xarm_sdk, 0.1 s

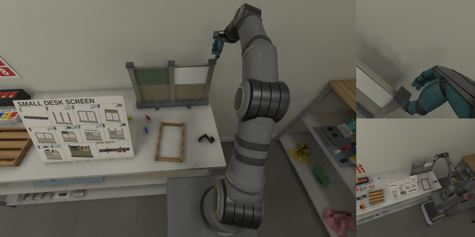R 631 -51 317, 0 15 -99, 100 -1 0, 36, tips 13 16 105, 17 63 105, 3 66 105. Base. Camera 13 154 694, 59 -4 -81, -6 -100 0
arm.set_servo_cartesian([631.4, -50.8, 317.0, 179.9, -8.5, 89.5])
arm.set_gripper_position(376)
arm.move_thumb(13.1, 16.2, 104.5)
arm.move_index(17.2, 63.3, 105.3)
arm.move_middle(3.2, 65.5, 105.3)
base.move(0.0, 0.0, 0.0)

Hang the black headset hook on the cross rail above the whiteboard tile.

arm.set_servo_cartesian([621.1, -74.6, 328.0, 179.0, -12.3, 80.4])
arm.set_gripper_position(322)
arm.move_thumb(13.1, 22.3, 103.5)
arm.move_index(17.2, 59.5, 104.8)
arm.move_middle(3.2, 62.6, 104.8)
base.move(0.1, -0.2, 0.0)
